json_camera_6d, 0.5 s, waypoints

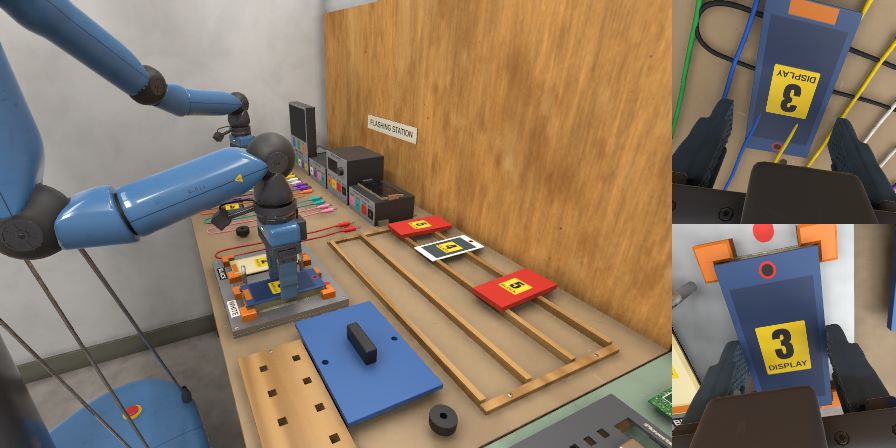R -95 101 679, 2 91 42, 41 37 -83, 65. L -319 -189 1342, 2 91 41, 61 32 -73, 78. Base. Camera 405, -2 -91 -42
{"right": {"position": [-0.095, 0.101, 0.679], "rotation": [0.911, -0.190, 0.366, 0.412, 0.371, -0.832], "gripper": 0.065}, "left": {"position": [-0.319, -0.189, 1.342], "rotation": [0.792, -0.267, 0.549, 0.610, 0.315, -0.727], "gripper": 0.078}, "base": [0.000, 0.000, 0.000]}

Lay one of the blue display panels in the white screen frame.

{"right": {"position": [-0.094, 0.112, 0.683], "rotation": [0.911, -0.190, 0.366, 0.411, 0.371, -0.832], "gripper": 0.060}, "left": {"position": [-0.319, -0.189, 1.342], "rotation": [0.792, -0.267, 0.549, 0.610, 0.315, -0.727], "gripper": 0.078}, "base": [0.000, 0.000, 0.000]}
